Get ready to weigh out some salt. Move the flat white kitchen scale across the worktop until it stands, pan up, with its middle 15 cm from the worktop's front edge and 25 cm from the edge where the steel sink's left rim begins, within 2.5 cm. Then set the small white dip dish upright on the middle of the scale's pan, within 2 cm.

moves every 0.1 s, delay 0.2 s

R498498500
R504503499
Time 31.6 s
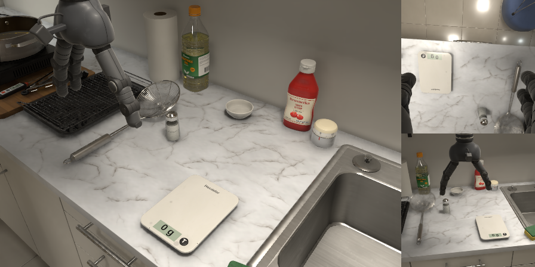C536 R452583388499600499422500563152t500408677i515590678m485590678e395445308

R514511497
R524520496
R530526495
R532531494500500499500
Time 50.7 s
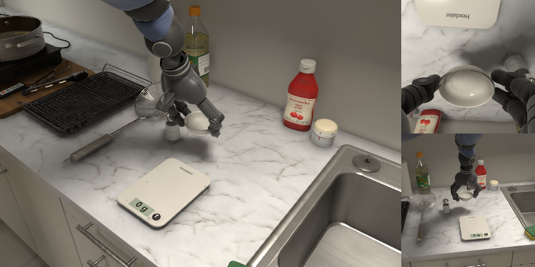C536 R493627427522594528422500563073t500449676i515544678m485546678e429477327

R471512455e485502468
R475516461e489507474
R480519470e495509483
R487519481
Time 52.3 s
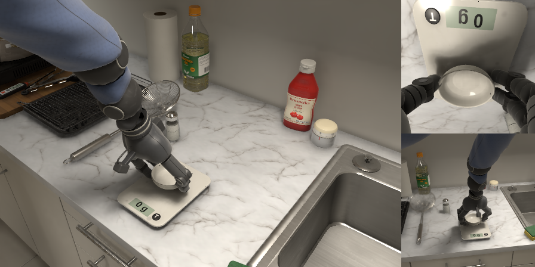C536 R478642401521594527422500563073t500449676i515544678m485546678e423480312

R498498500
hold
R499498500
hold
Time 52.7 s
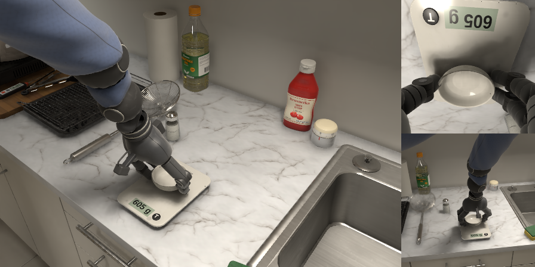C536 R477643401521594527422500563073t500449676i515544678m485546678e423481312

hold
hold
Rt500509499i500493499m500493499
Rt500503500i500498500m500497500
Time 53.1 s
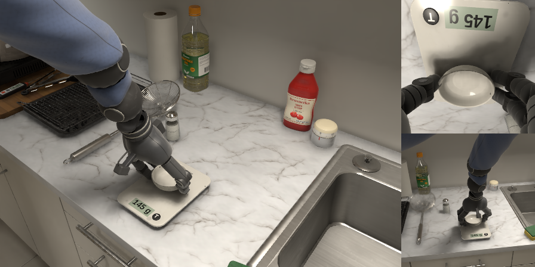C536 R477643401521594527422500563073t500449676i515544678m485546678e423481312

R498497500t500499500i500501500m500501500
Rt500498500i500502500m500502500
Rt500497500i500503500m500503500
R499497500t500496500i500504500m500504500
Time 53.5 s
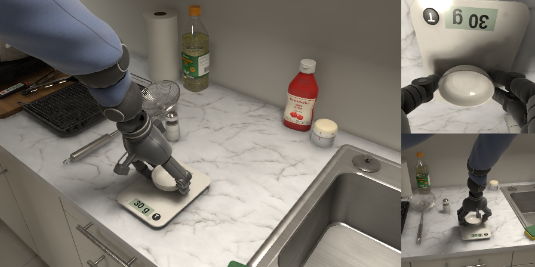C536 R477643401521594527422500563076t500447676i515545678m485547678e423480312

R499492500t500490500i500514500m500513500
R499485499i500515500m500513500
R498476500t500495500
R497469500
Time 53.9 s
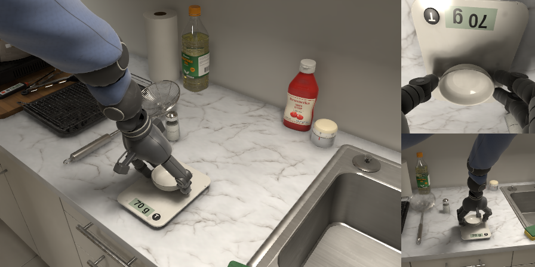C536 R478641401522594527422500563092t500440677i515554678m485555679e422478312

R497460500e485471502
R496453500
R493450500
R489451499e476468498
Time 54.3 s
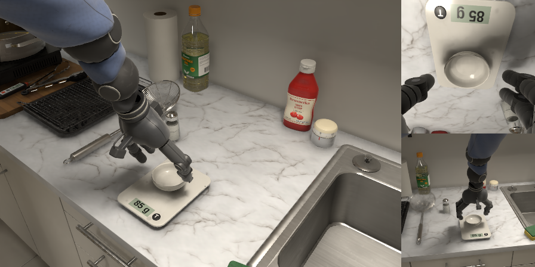C536 R477627401522594527423500563102t500437677i515561678m485561678e415466312

R488456498e477471499
R489463499
R493479499
R497492500
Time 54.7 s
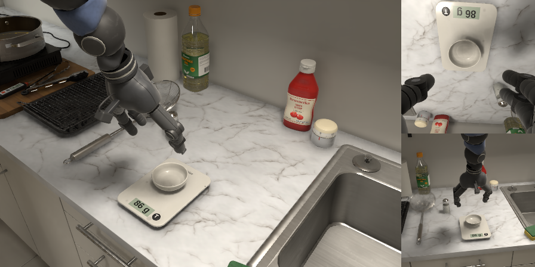C536 R473608400522594527423500563102t500437677i515561678m485561678e404452311

hold
hold
hold
hold
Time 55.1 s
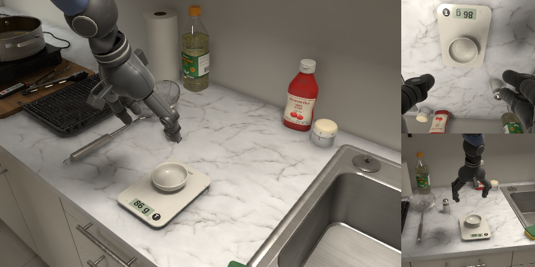C536 R473605400521594527423500563102t500437677i515561678m485561678e403451311

hold
hold
hold
hold
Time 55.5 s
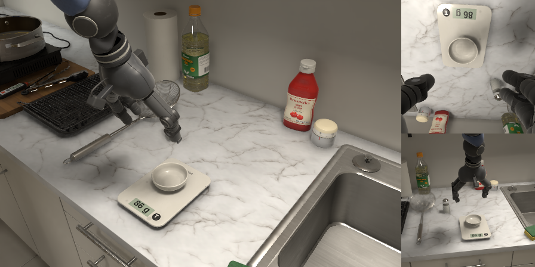C536 R472605400522594527423500563102t500437677i515561678m485561678e403451310

hold
hold
hold
hold
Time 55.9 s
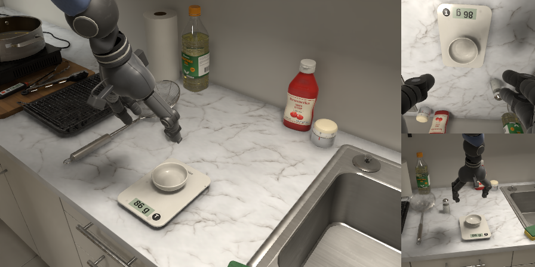C536 R472605400521594527422500563102t500437677i515561678m485561678e403451310

hold
hold
hold
hold
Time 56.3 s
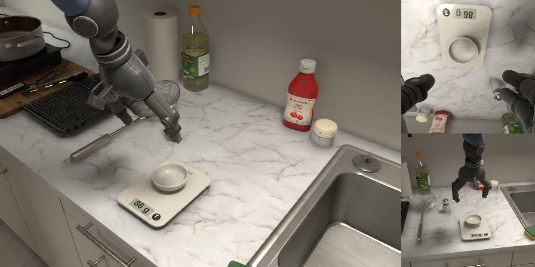C536 R472605400522594527422500563102t500437677i515561678m485561678e403451310

done
